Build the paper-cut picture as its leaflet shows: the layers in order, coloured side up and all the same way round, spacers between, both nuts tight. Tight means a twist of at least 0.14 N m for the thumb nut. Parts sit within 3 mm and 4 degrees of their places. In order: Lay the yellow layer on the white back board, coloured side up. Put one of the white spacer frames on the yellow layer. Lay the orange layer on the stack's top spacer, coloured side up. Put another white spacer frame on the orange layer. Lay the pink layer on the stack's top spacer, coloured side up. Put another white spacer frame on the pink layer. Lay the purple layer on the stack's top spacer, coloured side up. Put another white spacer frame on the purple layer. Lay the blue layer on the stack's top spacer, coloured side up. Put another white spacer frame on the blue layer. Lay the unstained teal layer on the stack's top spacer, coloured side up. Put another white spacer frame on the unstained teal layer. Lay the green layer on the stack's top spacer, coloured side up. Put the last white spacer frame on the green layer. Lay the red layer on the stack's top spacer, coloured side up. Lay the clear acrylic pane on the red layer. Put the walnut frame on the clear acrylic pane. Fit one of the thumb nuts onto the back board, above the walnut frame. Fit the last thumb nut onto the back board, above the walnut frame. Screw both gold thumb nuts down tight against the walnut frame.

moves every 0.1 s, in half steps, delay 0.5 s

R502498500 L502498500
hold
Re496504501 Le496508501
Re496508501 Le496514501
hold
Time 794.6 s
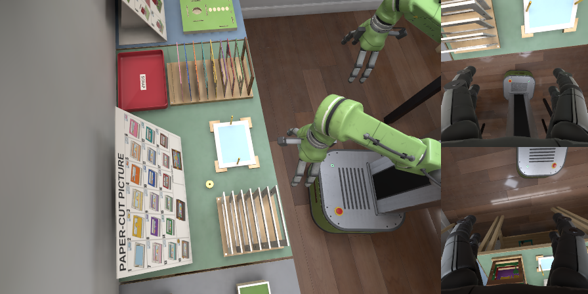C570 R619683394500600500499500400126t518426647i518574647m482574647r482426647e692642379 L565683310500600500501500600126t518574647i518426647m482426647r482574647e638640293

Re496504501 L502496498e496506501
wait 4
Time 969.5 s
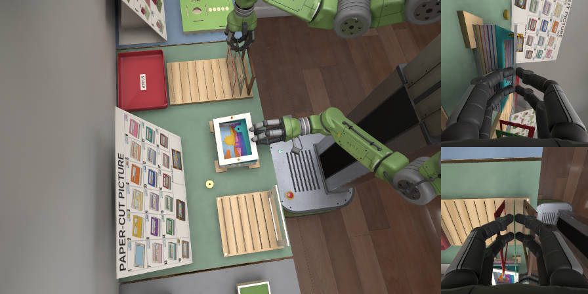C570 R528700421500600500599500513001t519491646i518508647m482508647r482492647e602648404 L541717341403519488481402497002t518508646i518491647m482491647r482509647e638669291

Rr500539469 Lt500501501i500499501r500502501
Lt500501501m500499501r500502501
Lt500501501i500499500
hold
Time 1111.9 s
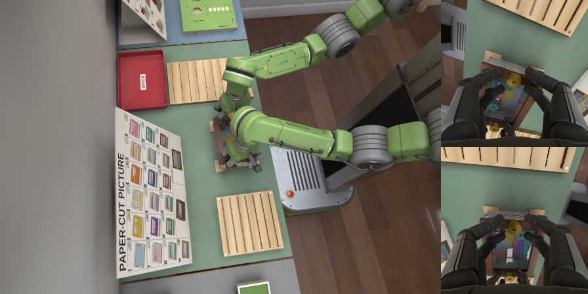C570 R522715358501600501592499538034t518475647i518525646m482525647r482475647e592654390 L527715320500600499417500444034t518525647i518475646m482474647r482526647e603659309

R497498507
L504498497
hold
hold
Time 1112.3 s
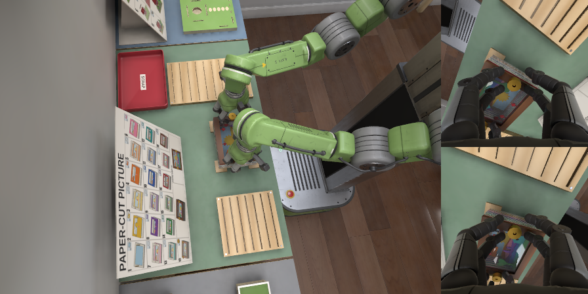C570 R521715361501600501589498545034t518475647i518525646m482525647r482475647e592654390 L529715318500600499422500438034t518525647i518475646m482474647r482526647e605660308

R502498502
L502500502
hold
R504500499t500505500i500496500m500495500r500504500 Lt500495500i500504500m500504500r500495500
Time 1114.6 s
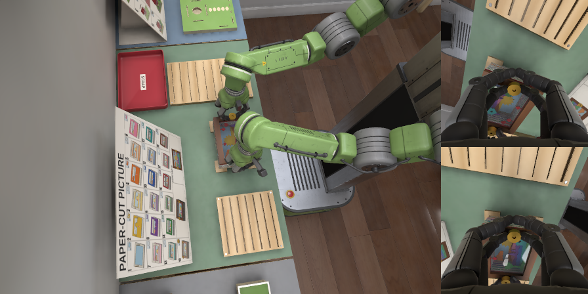C570 R522715362501600501596499527000t518492643i518504641m482517646r482481646e592655391 L529715316500600499411500454000t518507643i518495641m482482646r482517646e606660308

hold
Rt500502499r500520492 Lm500520492
Rt500498500i500502500m500487494r500514494 Lt500501500i500499500m500514495r500486494
Rt500490503i500512504m500498499r500503499 Lt500510502i500489503m500502498r500498498
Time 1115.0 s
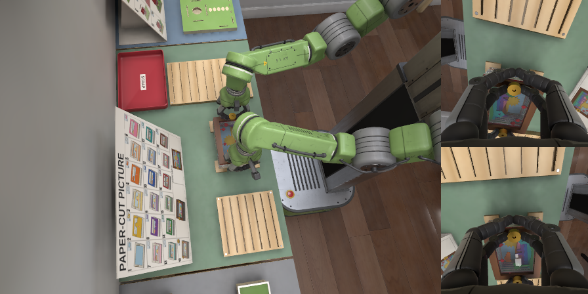C570 R522715362501600501600498509000t518492643i518504641m482517646r482481646e593655391 L529715316501600499405500470000t518507643i518495641m482482646r482518646e605659308

Rt500485504i500520506m500507501r500495501 Lt500516503i500481505m500494500r500506500
Rt500486503i500518505m500508501r500494501 Lt500515503i500482504m500493500r500507500
Rm500508500r500494500 Lm500493501r500507501
Rm500504500r500497500 Li500495501m500496501r500504501
Rm500501500 Lm500499500r500501500
Rm500499500
hold
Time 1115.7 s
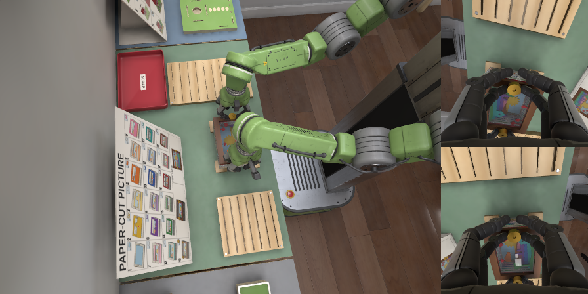C570 R522715362501600501600499509022t518480646i518518646m482521646r482478646e593655391 L529715316501600499405500470020t518519645i518483645m482479646r482521646e605659308

hold
Rr500501500
Rt500502500i500497500m500497500r500503500 Lt500498500i500503500m500502500r500498500
Rt500508500i500491500m500492500r500508500 L502498500500502500500t500492500i500508500m500508500r500492500
R502498500500502500500t500511500i500489500m500489500r500511500 Lt500489500i500511500m500511500r500489500
Rt500502500i500495499m500496499r500505499 Lt500498499i500503499m500503499r500497499
Rt500504498i500491496m500491496r500510496 Lt500495498i500509497m500509497r500491497
R502500502t500508495i500486493m500483492r500518492 L502500500500502502500t500492496i500515493m500516493r500484493
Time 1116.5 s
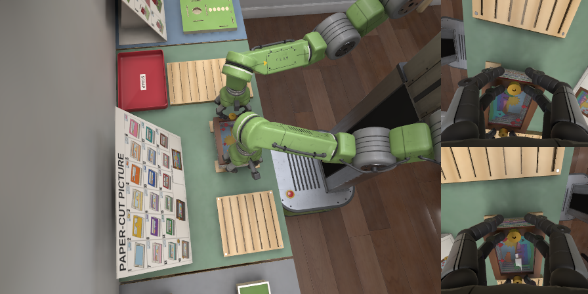C570 R522715362501600501600499509034t518475646i518525647m482525647r482475647e593655391 L529715316501600499404500470034t518525646i518475647m482475646r482525646e605659308

R502498502500502502500t500512495i500484492m500480491r500521491 Lt500488495i500519492m500521492r500479492
Rt500508497i500489495m500481492 L502498500500502500500i500513494m500520492r500480492
Rt500503499i500495498 Li500506497
Lt500496499i500504498
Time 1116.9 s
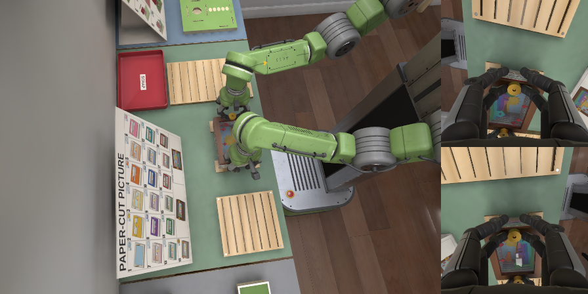C570 R522715362501600501600498508018t518482646i518516646m482519647r482480647e593655391 L529715316501600499404500471018t518517646i518483646m482480646r482520647e605659308

R502498500500504500500 L502498500500504500500
R504498501500514500500 L500498500500514500500
R506496501500526500500 L498498500500526500500
R506498501500530500500 L498498500500532500500
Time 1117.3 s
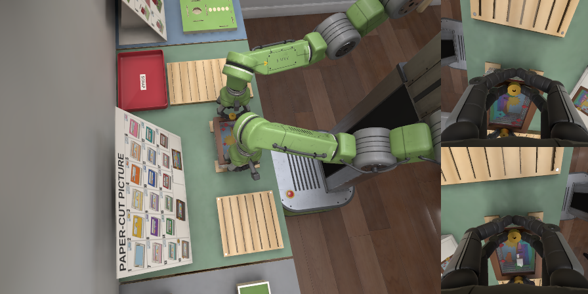C570 R522715362501600501600499507000t518491642i518503640m482518646r482481646e593655391 L528715315500600499404500472000t518509642i518497641m482482646r482518646e605659308

R506498501500530500500 L498498498502532500500
R508496498500532500500 L498498498502532500500
R508498498500530500500 L498498498500530500500
R506498499500518500500 L500498498500518500500
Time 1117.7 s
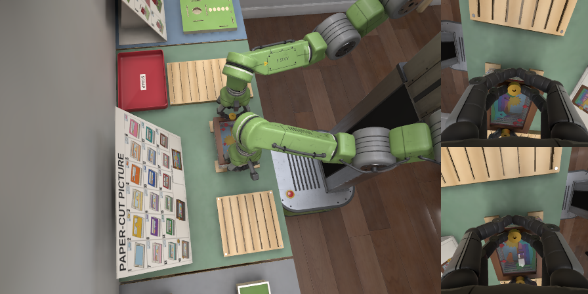C570 R523715362501600501600499500000t518491642i518503640m482518646r482482646e594656391 L528715316501600499402500479000t518509643i518496641m482482646r482518646e604659308

hold
L502498500500502502500
hold
hold
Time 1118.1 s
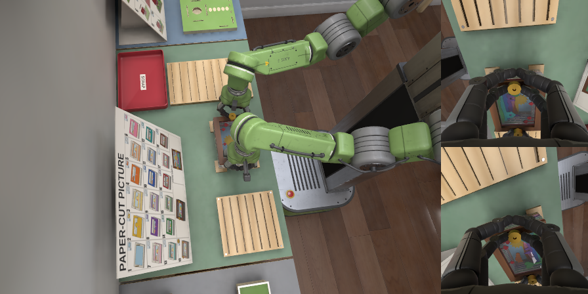C570 R524715362501600501597499477000t518491642i518503640m482517645r482483646e594656392 L527715316501600500400501502000t518508643i518496641m482482646r482517646e603658308

hold
Rt500502499i500497499r500518493 Lt500497498i500504498m500519492r500482492
Rt500497501i500503502m500489496r500512496 Lt500502500i500498501m500512495r500488495
Rt500490503i500514504m500500499r500500499 Lt500511502i500486504m500501499r500500499
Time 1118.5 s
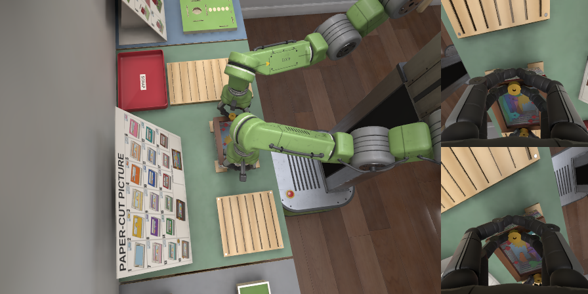C570 R524715362501600501596499472000t518491642i518503640m482517645r482483646e594656392 L527715316500600500400500508000t518508643i518496641m482482646r482517646e604658308

R502498500t500485504i500521506m500507501r500493501 Lt500515504i500480506m500493501r500507501
Ri500518504m500508501r500493501 Lt500513503i500482504m500493501r500508501
Rm500508501r500493501 L502498500i500489502m500493501r500507501
Rm500503500r500497500 Lm500497501r500503501
Rm500501500 Lm500499500
hold
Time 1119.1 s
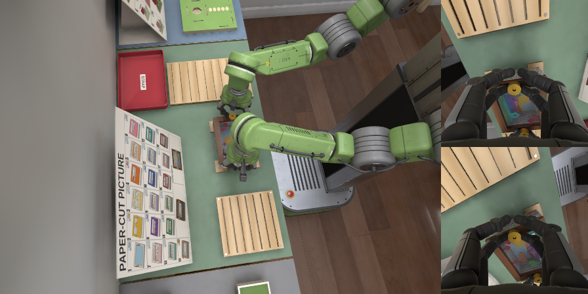C570 R524715362501600501596499472017t518482645i518514644m482519645r482480646e594656392 L527715315500600500400500508016t518518645i518486644m482480646r482520646e604658308

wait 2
R502498500t500503500i500498500m500498500r500502500
R502498500500502500500t500508500i500492500m500492500r500508500
Rt500511500i500489500m500489500r500511500
Rt500505500i500494500m500490500r500510500
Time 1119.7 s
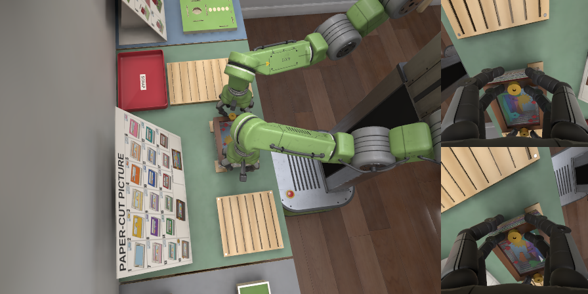C570 R524715362501600501596499472034t518475647i518525646m482525646r482475646e594656392 L527715315500600500400500508034t518525646i518475646m482475647r482526647e604658307

Rt500504500i500495500m500496500r500499500
R502500500500502500500t500502499i500498499m500497498r500504498
Rt500507498i500491497m500490496r500511496
Rt500511495i500485493m500483493r500519493
Rt500512494i500483492m500479491r500522491
R502498502500502500500t500508496m500479491
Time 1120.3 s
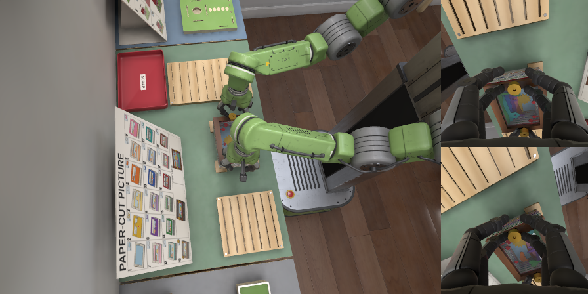C570 R524715362501600501596499471016t518484647i518516646m482518647r482481647e594656392 L527715315500600500400500508034t518525646i518475646m482475647r482526647e604658307

R502498502500504500500t500505497i500491496r500521491 Lr500500499
R504498499500514500500
R506498499500524502500
R506498499500530502500
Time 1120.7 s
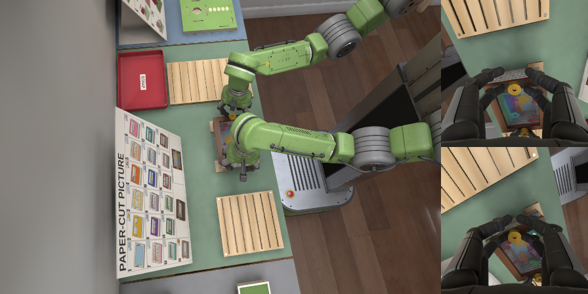C570 R524715362502600501595499470000t518493644i518506642m482517646r482483646e594656392 L527715315500600500400500508034t518525646i518475646m482475647r482525647e604658307

R506498499500532500500
R505498497500532500500
R505498497500530500500
R504498499500520500500
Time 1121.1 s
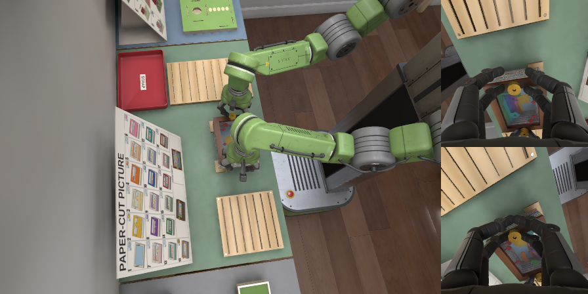C570 R524715362502600501593499463000t518493643i518505642m482517646r482483646e595657392 L527715315500600500400500508034t518525646i518475646m482475647r482525646e604658307

hold
hold
hold
hold
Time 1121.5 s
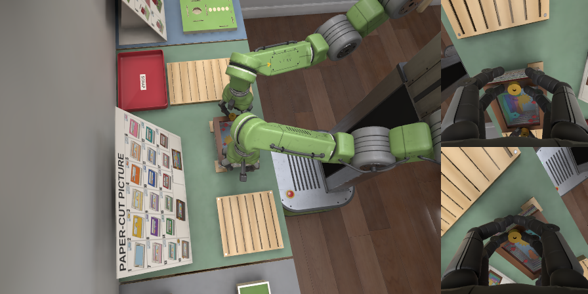C570 R525715361501600501582500443000t518493643i518505642m482517646r482483646e595657392 L527715315500600500400500508034t518525646i518475646m482475647r482525646e604658307

hold
R500498502
hold
hold
Rt500504498i500495497m500481492r500519492
